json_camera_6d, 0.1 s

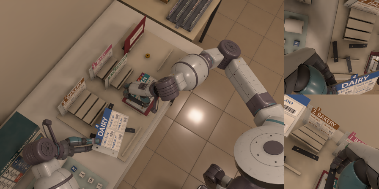R -26 25 1410, -8 41 91, -85 -50 15, 79, tips 21 10 154, 30 111 155, 6 107 154. L -188 192 1188, 92 -9 38, 33 -34 -88, 0, tips 21 -49 153, 29 -69 154, 6 -69 154. Base. Camera 1386, 9 -41 -91
{"right": {"position": [-0.026, 0.025, 1.410], "rotation": [-0.519, 0.759, -0.392, -0.851, -0.504, 0.149], "gripper": 0.079, "thumb": [0.021, 0.010, 0.154], "index": [0.030, 0.111, 0.155], "middle": [0.006, 0.107, 0.154]}, "left": {"position": [-0.188, 0.192, 1.188], "rotation": [-0.213, -0.936, 0.279, 0.332, -0.338, -0.880], "gripper": 0.000, "thumb": [0.021, -0.049, 0.153], "index": [0.029, -0.069, 0.154], "middle": [0.006, -0.069, 0.154]}, "base": [0.000, 0.000, 0.000]}

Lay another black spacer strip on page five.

{"right": {"position": [-0.025, 0.025, 1.410], "rotation": [-0.537, 0.744, -0.398, -0.839, -0.520, 0.160], "gripper": 0.064, "thumb": [0.022, 0.017, 0.154], "index": [0.030, 0.106, 0.155], "middle": [0.006, 0.108, 0.154]}, "left": {"position": [-0.187, 0.192, 1.188], "rotation": [-0.212, -0.937, 0.278, 0.333, -0.337, -0.881], "gripper": 0.000, "thumb": [0.022, -0.060, 0.150], "index": [0.029, -0.062, 0.152], "middle": [0.006, -0.065, 0.153]}, "base": [0.000, 0.000, 0.000]}
